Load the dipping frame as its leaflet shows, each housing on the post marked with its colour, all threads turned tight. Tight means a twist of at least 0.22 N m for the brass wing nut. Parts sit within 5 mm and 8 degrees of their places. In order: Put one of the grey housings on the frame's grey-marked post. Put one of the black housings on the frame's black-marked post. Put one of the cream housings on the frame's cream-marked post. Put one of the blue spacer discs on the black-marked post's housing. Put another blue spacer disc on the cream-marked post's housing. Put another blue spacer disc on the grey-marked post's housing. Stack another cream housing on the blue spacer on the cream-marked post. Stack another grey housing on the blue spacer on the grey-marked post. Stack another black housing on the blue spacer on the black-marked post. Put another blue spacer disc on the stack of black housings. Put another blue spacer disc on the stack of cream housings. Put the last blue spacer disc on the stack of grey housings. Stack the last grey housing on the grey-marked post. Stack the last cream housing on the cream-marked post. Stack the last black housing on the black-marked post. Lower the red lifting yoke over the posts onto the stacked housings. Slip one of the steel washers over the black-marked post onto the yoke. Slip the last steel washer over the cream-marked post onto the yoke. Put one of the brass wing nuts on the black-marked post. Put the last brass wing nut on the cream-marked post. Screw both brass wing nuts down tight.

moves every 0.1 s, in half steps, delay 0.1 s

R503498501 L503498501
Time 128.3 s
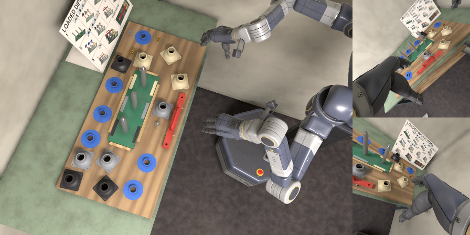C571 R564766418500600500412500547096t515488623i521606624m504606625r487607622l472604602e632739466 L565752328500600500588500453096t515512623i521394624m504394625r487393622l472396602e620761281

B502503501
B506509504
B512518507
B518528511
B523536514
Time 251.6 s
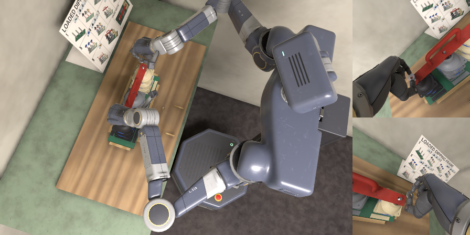C571 R490782408500600500411500545009t518530607i518562608m507544565r490542557l478541552e566734456 L473783345500600500589500455008t518470607i518438608m506455564r490459557l478459552e510730255

R505500488t499504497r500501500l500501500
hold
hold
hold
hold
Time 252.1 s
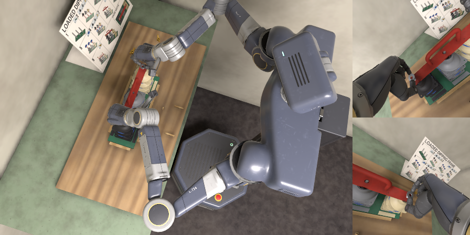C571 R491783403500600500411500545008t518530607i518562608m507544565r490543557l478542552e563734454 L473783345500600500589500455008t518470607i518438608m506455564r490459557l478459552e510730255

hold
R503500501
hold
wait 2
R505500502 L503500501491500496500t499498498r500499500
R506504503 L503502501484500491500
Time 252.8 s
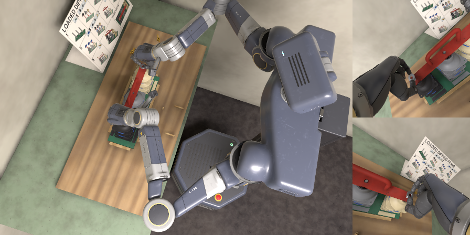C571 R491783404500600500411500545008t518530607i518562608m507544565r490543557l478542552e564734455 L473783345501600497589497455008t518470607i518438608m506455564r490459557l478459552e510729256

L502502504481500490500
R503504501 L501502502482500491500
R504506498 L503502501488500495500
R504506498 L504504498
R504504498 L504506498
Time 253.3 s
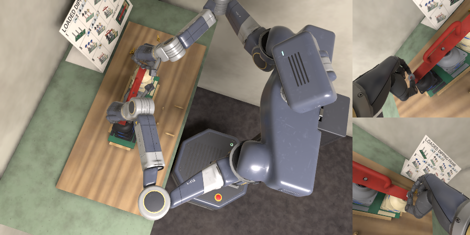C571 R492785404500600500411500545008t518530607i518563608m507544565r490543557l478542552e564735455 L474785345508598485589486456008t518470606i518438608m506455564r490458558l478459552e507726262

Rt499503498 L502506499
L502504499
hold
hold
hold
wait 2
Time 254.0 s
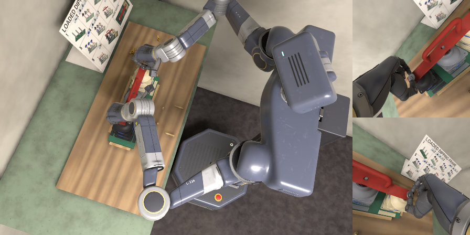C571 R492785404500600500411500545008t517530607i518563608m507544565r490543557l478542552e564736455 L474786345508599485589486456008t518470606i518438608m506455564r490458558l478459552e507727262

L505498502
hold
hold
hold
R502504499 L503506501
R502510499 L503512501
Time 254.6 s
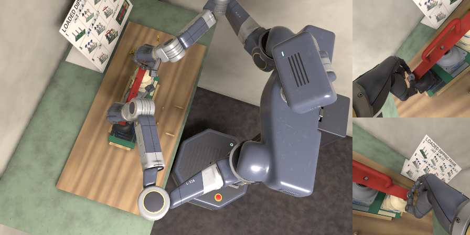C571 R492785404500600500411500545008t517530607i518563608m507544565r490543557l478542552e564736455 L474786345508599485589486456008t518470606i518438608m506455564r490458558l478459552e506727263

R502508499
L504504498
hold
hold
Lt499498500i500502502
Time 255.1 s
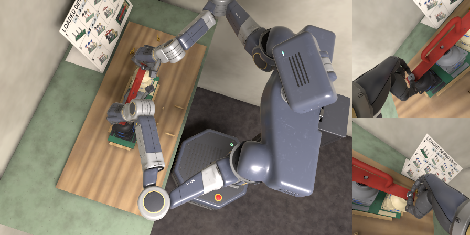C571 R492787404500600500411500545008t517530607i518563608m507544565r490543557l478542552e564737455 L474787345508599485589487456008t518470607i518439607m506455564r490458558l478459552e507727262

Lt500503507i498493512m500501502
Lt499518516i496475519m500501505r500500502l500500501
Lt494534516i496463517m500502508r501503503
Lt497536509i496457511m500502505r500502506l501501505
R500502500 L503528494t500523501i497457506m500501504r500500504l500501504
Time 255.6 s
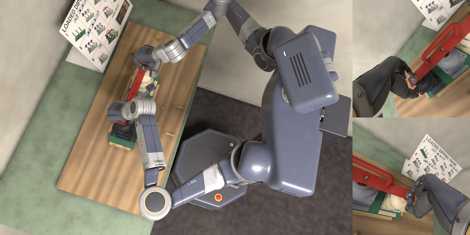C571 R492786404500600500411500545008t517531606i518563609m507544565r490543557l478542552e564736455 L474783346506599487589489456031t514495625i517440621m506457570r490460560l478459553e507726262

Li498455502m500500502r500500504l500501502
Rt501501500 Lt501504499i499451498l500500502
Lt500503499i500440491m500499502r500500502
Ri501495499 Li501438490r500500502
Rt501496506i499501506m500500501 Li502433486l500500501
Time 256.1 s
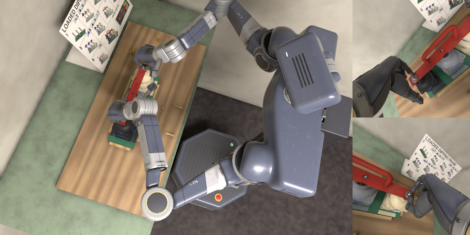C571 R492786404500600500411500545005t518533605i518562608m507544565r490543557l478542552e564737455 L475783345505599487589489455060t515512623i515417628m506457574r490460565l478460558e507726262

Rt500483516i497517516m500500503r500499501l501499500 Li502458486
Rt497469519i496537517m500500506r500498503l501498502 Li499503502
Rt498462514i496545511m500500506r500499503l500500503 Li498515507l501501501
Rt498459508i501526499m500500506r500499507l500500504 Li498514507
Rt496457501i501510497l500499503
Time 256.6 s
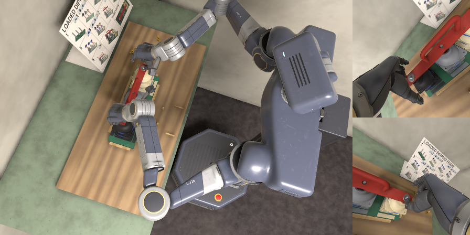C571 R492784404500600500411500545041t516516626i514600625m506544571r490541560l478540555e564735455 L474787345508599485589486456073t515512623i516392623m506457574r490460566l479461559e506728263

Rt499484497i501503499l500499502
Rt500495499r500500502l500500502
Rt501499500l501500502
hold
hold
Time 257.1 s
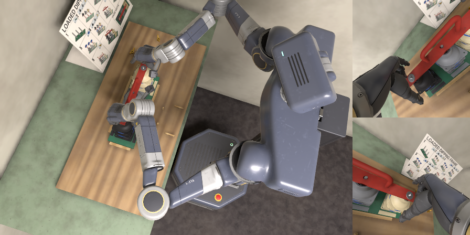C571 R492787404500600500411500545071t515488623i515603625m506544574r490540566l478540559e564737455 L474787345508599485589486456072t515512623i515394623m506457574r490460566l479461560e506728263

R504478512500496500500t500505502i500494501e501500497 L502472495503500501500t500489502i500512502e503484494
R509464529500492500500t500512502i500488501e526478520 L501446484505500502500t500483502i500518502e508472477
R516486557500488500500t500511501i500489500e556484534 L504438457509500504500i500516501e526478450
R523520578500484500500t500512500e581510539 L507442433511498508500t500489500i500512500e544486425
R526542584498482501500t500509499i500493499e588526535 L506450418513498507500t500491499i500512500e555498412
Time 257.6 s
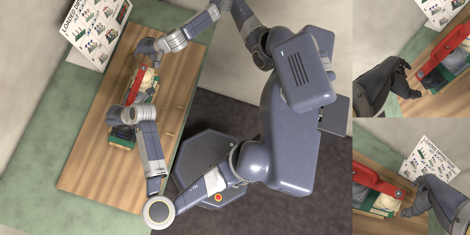C571 R494785416501600500407501537051t515501625i515590625m506544574r490540566l479540559e576735461 L474775336504600491589492456045t515495625i515413625m506457574r490460566l479461560e513722251

R523550583499482503500t500511500i500488500e586526525 L503460415512500505500t500489499i500512500e565506414
R521554582501484502500t500512500i500488500e577524518 L502472427512500505500t500489500i500512500e558510431
R520554580500484500500t500512500i500488500e569520511 L502480444509500504500t500489500i500505500e549510452
R521554582500482500500t500510500i500495500e562518506 L502490470t499500500i500501500
R521552584500482500500t500508500i500495500e554512503 Lt500498499i500506499m500500499r500499498l500499499
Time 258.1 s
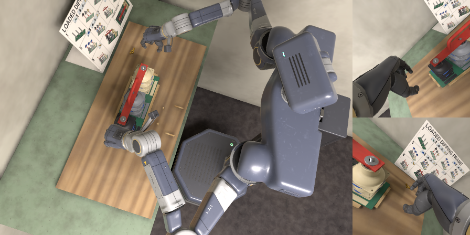C571 R500800439500600500402500520026t515518624i515574625m506544574r490540566l479540559e598741466 L474768319500600500590500456024t515481624i515426626m506457574r490460566l479461560e528724234

R521554584500482500500t500500499i500496500r500500499 Lt500499500i500502500m500499500r500500499l500499500
R521552582501482502500t501504499i501491499m500499497r500500497l500500498 Lt500496500
R521552579501482502500t500500499i500499500m500499501r500500499l500500501 Lt500499500i499500500m500500501r500500501
R522550576500484500500t500505500i500496499m500499500r500500499l500499500 Lt500495499i500506499m500500499r500500499l500500499
R517540563500486500500t499501501i499503501m500500502r500500502l500500501 Lt500499500i500502500m500500501r500500501l500501500
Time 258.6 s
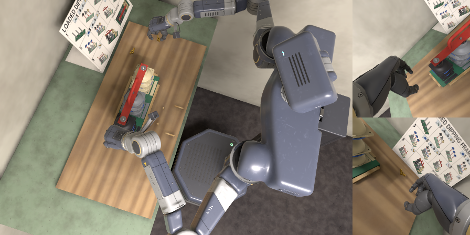C571 R505813459500600500400500505019t515522623i516569625m507543573r490540565l479539559e607745466 L474768320500600500590500456022t515480624i515429625m506457574r490460566l479460560e527724234

R514528547501488502500t500500501r500500501l500500501e502518495 Lt500495499i500505499m500500499r500500499l500500499
R509516525i500503500 Lt500500501i500497501m500500501r500500501l500500501
hold
hold
R503498496 Lt500501500
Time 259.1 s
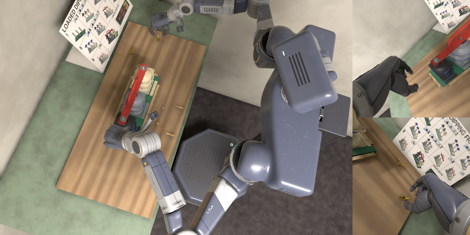C571 R507819468499600499400499499020t515522624i515571625m507543574r490540566l478539560e609749464 L474768320500600500590500456020t515477624i515429626m506457574r490460566l478461560e527724234

hold
hold
R500520500t500505500i500497500
R500538500t500506500
R501540497i500497500
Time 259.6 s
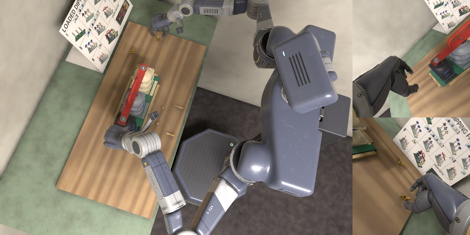C571 R507823468500600500400500499015t515526625i515569625m507543574r490540566l478539560e608752464 L474768320500600500590500456020t515478624i515429626m506457574r490460566l478461560e527724234

R502530499t500505500i500496500
R502516499t500504500
Rt500504500i500496500
Rt500505500i500496500
Rt500505499i500496500
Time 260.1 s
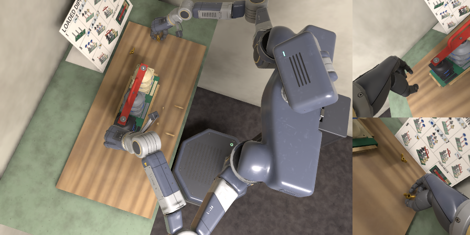C571 R507827468500600500400500499009t515530625i516565625m507543574r490540566l478539560e607754463 L475768319500600500590500456020t515478624i515429626m506457574r490460566l478461560e527724234

Rt500506499i500496500
R499500498t500506499i500496500
R501490497i500496500
R502474495500498500500t500501499i500498499
R497446486500492500500t500505498i501493497m500500498r500500499l501500498e499468512
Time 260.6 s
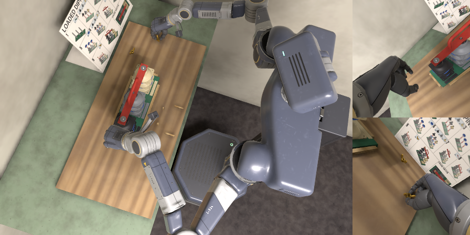C571 R507826468500600500400500499003t515534624i515561626m507543574r490540566l478539560e607754463 L474768320500600500590500456020t515478624i515429626m506457574r490460566l478461560e527724234

R494424472500486500500t501510497i502490496m500500497r500500497e497456515
R490416451500482500500t501511497m500500497l501500497e491454514
R486416435500478500500m500500497r500500497
R482420428500478500500m500500497r500500497l501500497
R480426424500478500500m500500497r500500497
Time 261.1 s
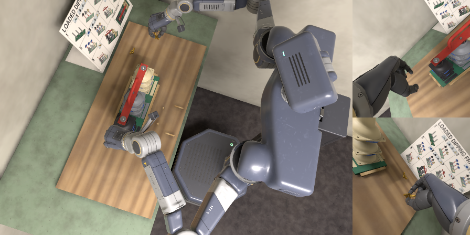C571 R503803454500600500402500481002t515535624i516560625m507544570r490540562l479539556e605741466 L474768320500600500590500456020t515478624i515429626m506457574r490460566l478461560e527724234

R480428424500478500500m500500497r500500497l500500498e464460505
R481428422499478498500t502510497m500500497r500500497l500500498
R481428422499480498500
R482428423500480500500m500500497r500501498l500501498
R482428423498478501500e454468495
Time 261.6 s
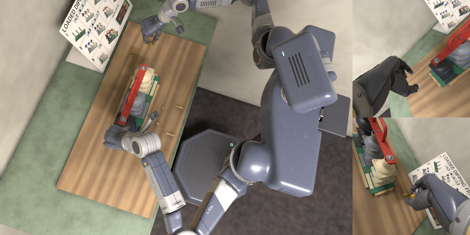C571 R498785435500600500407500463002t515535624i516560625m507544566r490540559l479539553e597733467 L474768320500600500590500456020t515478624i515429626m506457574r490460566l478461560e527724234

R482428423498478501500e449464493
R480432420500478500500m500501498r500501499l500501499e441464486
R479436416500478500500e439468483
R477444410500480500500e433472476
R477456406500480500500r499501499l500501499e431482473
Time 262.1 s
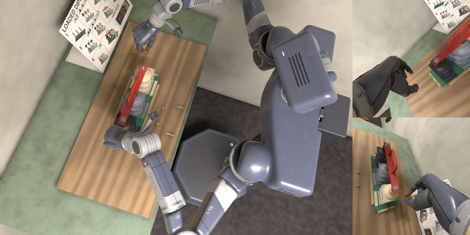C571 R491765409500600500418500443002t515535624i516560625m507545563r490541557l478541551e579722463 L474768319500600500590500456020t515478624i515429626m506457574r490460566l478461560e527724234

R476470402498478501500e428484466 L502498499
R475482400498478501500
R476492399500480500500
R475500398500480500500e425500447
R475506398498478501500e429500442
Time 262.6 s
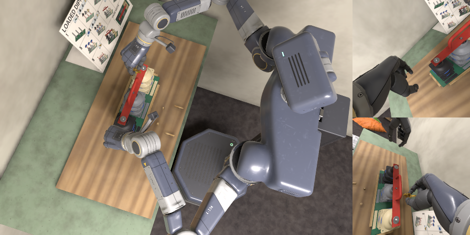C571 R484761381501600500432501427003t515535624i516560625m507545563r490542556l478542551e559719451 L474768319500600500590500456020t515478624i515429626m506457574r490460566l478461560e527724234

R475506398499478503500
R476510399499480503500
R476516399498480501500
R477532406500478500500e444522423
R479548418501478502500e456528430
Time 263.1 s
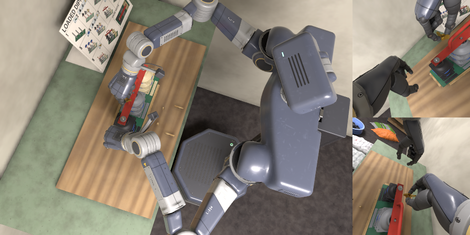C571 R476766353501600500449500414003t515535624i516560625m507545563r490542556l478542551e541723431 L474768319500600500590500456020t515478624i515429626m506457574r490460566l478461560e527724234

R488558447499482503500e472536451
R496560475498486501500e485538472
R502536495e493528486
R504510503e498512496
R504498503
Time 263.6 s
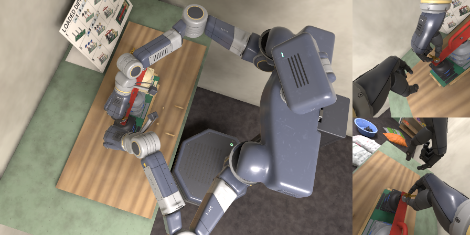C571 R474778345501600500458500409003t515535624i516560625m507545563r490542556l478542551e537730424 L474768319500600500590500456020t515478624i515429626m506457574r490460566l478461560e527724234

R504500500501500502500
R503498501
R503498501500502500500
R503502505500512500500
R502506508500522500500
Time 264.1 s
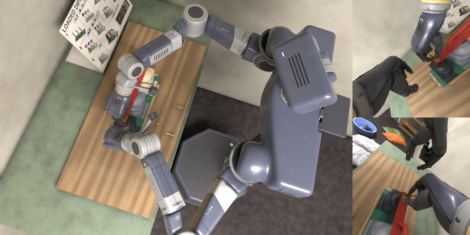C571 R474778345500600500456500410003t515535624i516560625m507545563r490542556l478542551e538730424 L474768319500600500590500456020t515478624i515429626m506457574r490460566l478461560e528724234

R504506507498516501500
R504504503500506500500
R503506501
R503506501t503511497i501492498r500501500
R503506501
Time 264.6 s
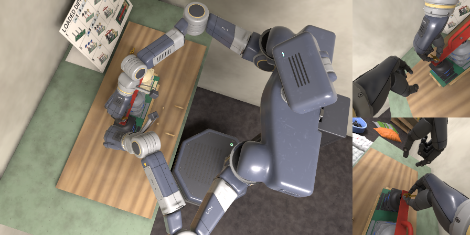C571 R474780346500600500448500415003t515535624i516560625m507545563r490542556l478542551e538729426 L474768319500600500590500456020t515478624i515429626m506457574r490460566l478461560e527724234

R503504501
hold
R504500500
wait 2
Rt500505499i500496499
Rt501500500i500500501
Rt500499500i500502500
Rt500497500i500503500
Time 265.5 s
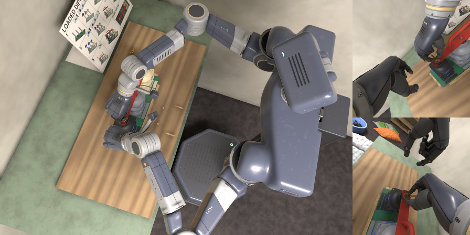C571 R474781346500600500448500415005t516533625i516561626m507545563r490543556l478542551e538730426 L474768319500600500590500456020t515478624i515429626m506457574r490460566l478461560e527724234

Rt500497499i500504499
Rt500491500i500508500m500500502r500499502l500499501
Rt500491500i500507500m500499507r500498504l501497503
Rt499493500i499506500m499499509r500499503l500499504
Rr500499506l500499503
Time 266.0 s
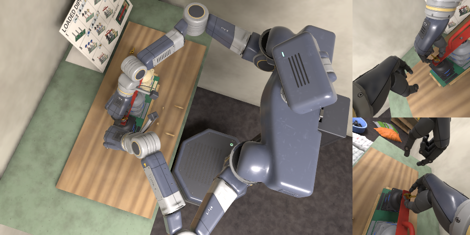C571 R474781346500600500448500415017t516525624i516569625m507544567r490541559l478540553e538730426 L474768319500600500590500456020t515478624i515429626m506457574r490460566l478461560e527724234

Rm500500505l501499505
Rm500500502r500499505
Rm500500502r500500502l501500504
Rr500500502l500500502
hold
R502480504
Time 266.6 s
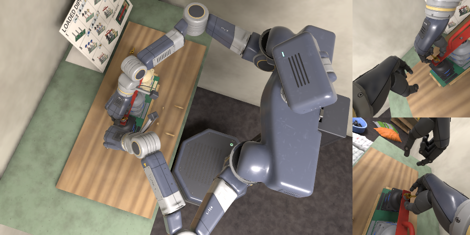C571 R474781346500600500448500415020t515523624i515572625m506543573r490540565l479539559e538730426 L474768319500600500590500456020t515478624i515429626m506457574r490460566l478461560e527724234

R503452505498504501500e500472504
R503436523498512501500e508456516
R505436552500520500500e520462534
R505452579500526500500e530474548 L503502519
R505476595500526500500e538478555 L503510548
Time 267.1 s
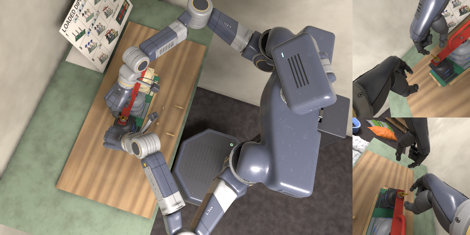C571 R474768353500600500438500421020t515523624i515572625m506543574r490540566l479539560e543721434 L474768319500600500590500456020t515478624i515429626m506457574r490460566l478461560e526724235

R504496602500526500500 L502520576
R502504603500526500500 L500524595
R504508602500526500500e546500548 L501522592e439502577
R505510599500528500500e546496544 L502518573e457500564
R505508599500528500500e546498539 L505510547
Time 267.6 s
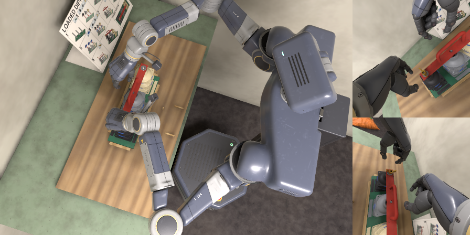C571 R474768382500600499420500440020t515523624i515572625m506543574r490540566l479539560e556719449 L474774341500600499590499456020t515478624i515429626m506457574r490460566l478461560e512725253

R507506598502526499500e543500534 L505504518
R506506596502526499500e541504530
R504508597500526500500e539504527 L502498499
R503510600500526500500e537504523
R503510600500526500500e533506519
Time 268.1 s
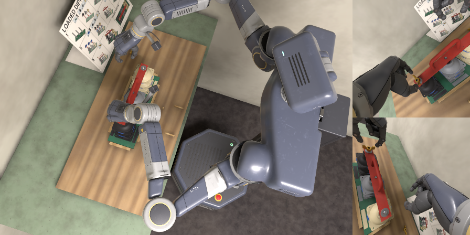C571 R475770409500600500407500462020t515523624i515572625m506543574r490540566l479539560e569719458 L474775345500600500590500456020t515478624i515429626m506457574r490460566l478461560e510725255

R503512600500526500500e532508517
R504514597500526500500e528508515
R504524593502528499500e522512511
R504542584502528499500e515516508
R503560571501526502500e507524505
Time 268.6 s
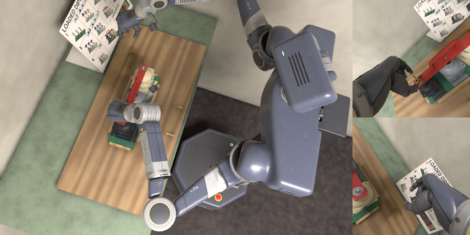C571 R475776437500600499401500488020t515523624i515572625m506543574r490540566l479539560e577722462 L474775346500600500590500456020t515478624i515429626m506457574r490460566l478461560e510725255

R503578553501526502500
R503590532500526500500
R503596514502526499500e483532493
R502596504503526501500e478530489
R501596497501528502500e475538486
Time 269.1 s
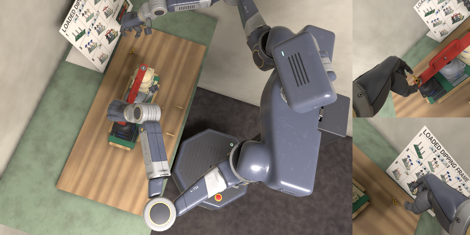C571 R475800448501600500401501513020t515523624i515572625m506543574r490540566l479539560e576732461 L474775346500600500590500456020t515478624i515429626m506457574r490460566l478461560e510725255

R503586496501524502500
R504570498500518500500
R502542499501512502500
R502518499
hold
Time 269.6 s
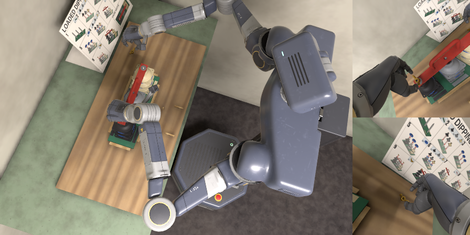C571 R475819448500600500405500530020t515523624i515572625m506543574r490540566l479539560e573740459 L474775346500600500590500456020t515478624i515429626m506457574r490460566l478461560e510725255

hold
R503498496
hold
L501500497
hold
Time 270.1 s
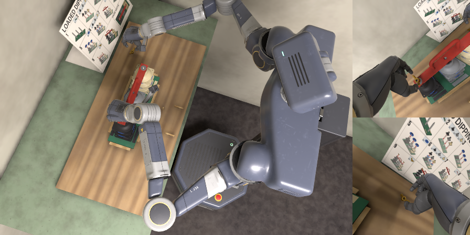C571 R475819447499600500405499530020t515523624i515572625m506543574r490540566l479539560e573740459 L474775346500600500590500456020t515478624i515429626m506457574r490460566l478461560e510725255

hold
hold
R503518501t500504500i500496500
R504538500e488518490
R504540498i500496500
R502530499t500503500i500496500
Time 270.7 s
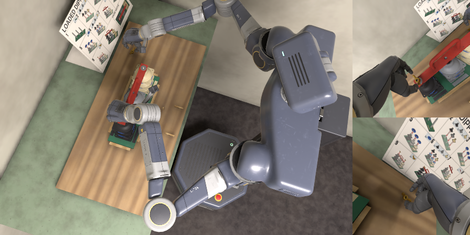C571 R476823447500600500405500530016t515525624i515569625m506543574r490540566l479539560e572742458 L474775345500600500590500456020t515478624i515429626m506457574r490460566l478461560e510725255

R502516499t500503500i500496500
Rt500503500i500496500
Rt500503500i500496500
Rt499503500i500495500
Rt499503500i500495500
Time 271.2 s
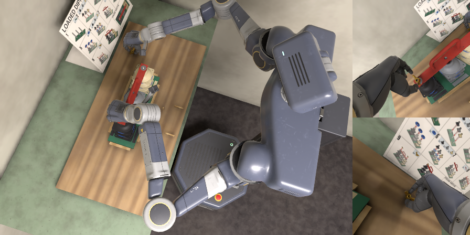C571 R475827448499600500405499530009t515529624i515565625m506543574r490540566l479539560e571744457 L474775345500600500590500456020t515478624i515429626m506457574r490460566l478461560e510725255

R504498498t500503500i501494500
R504490498t500503500i501494500
R504476498499502498500t500504500i501494500
R505450493500508500500t500502500i500497499 L502498499
R507428483500514500500t501507498i501493497m500500498r500500498l500500499e500458509
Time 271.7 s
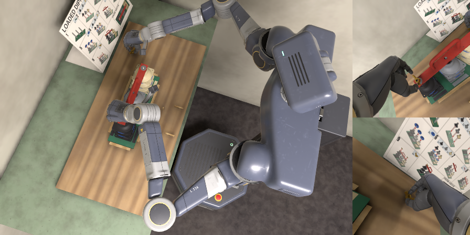C571 R476824447500600500405500531004t515532625i516559626m506543574r490540566l479539560e572742458 L474775345500600500590500456020t515478624i515429626m506457574r490460566l478461560e510725255

R512414471500518500500t502511496i502489495m500500497r500500497l501500497
R514410459500520500500m500500497
R518410452500520500500t501512496i502489496m500500497r500500497l501501497e487452498
R518414448499520498500m500500497r500500497l501501497e484448495
R518416445499520498500i501489497m500500497e478454489
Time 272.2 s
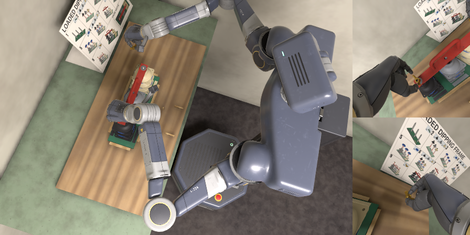C571 R479800437499600500412499548003t515533624i516558625m506544570r490540562l479539556e572728460 L474775345500600500590500456020t515478624i515429626m506457574r490460566l478461560e510725255

R523420440499522498500m500500497r500500497l500500498e474460484
R525426432502522499500e469460480
R526436425502520499500t501511497m500500497r500501497l500500498e461462473
R530452416499520498500e456474469
R532468411499520498500e447484460
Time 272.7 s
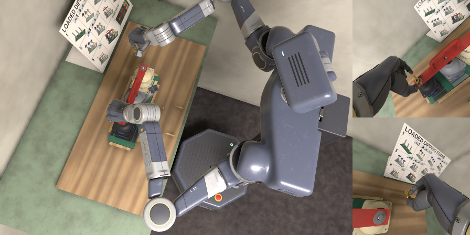C571 R485782422499600501422499563002t515533624i516558626m506544566r490540559l479540553e566719456 L474775345500600500590500456020t515478624i515429626m506457574r490460566l478461560e510725255

R530486419499518498500m500501498r500501498l500501499e449492459
R524496433499514498500e454500461
R514500463500508500500e474500477
R505500488m500500499r499501499l500501499
hold
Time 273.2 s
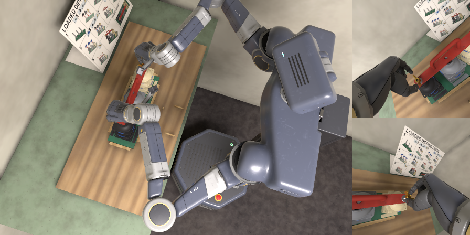C571 R491778403499600500433499574003t515533624i516558626m506545564r490542556l478541551e555716447 L474775345500600500590500456020t515478624i515429626m506457574r490460566l478461560e510725255

hold
R504502500504492503500
R504506500506486508500
R504506500506488506500
R504506500
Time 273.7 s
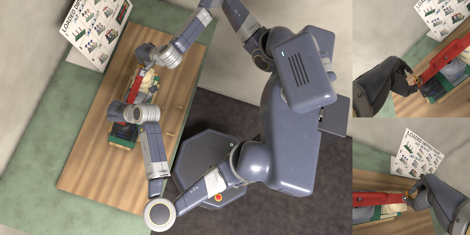C571 R491779403497600503429496570003t515533624i516558626m506545563r490542556l478542551e556716448 L474775345500600500590500456020t515478624i515429626m506457574r490460566l478461560e510725255

R503506501500500500500
R500506500
R502506499
R504504500
R503502501
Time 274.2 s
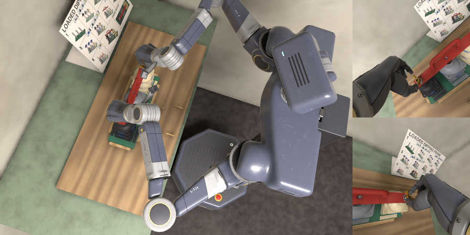C571 R491781403496600503428495569003t515533624i516558626m506545563r490542556l478542551e556717448 L474775345500600500590500456020t515478624i515429626m506457574r490460566l478461560e510725255

hold
hold
hold
Rt500506498i501494498 L524502503
Rt500501500i500501500 L546508505
R503498501t500499500i500502500 L541520505
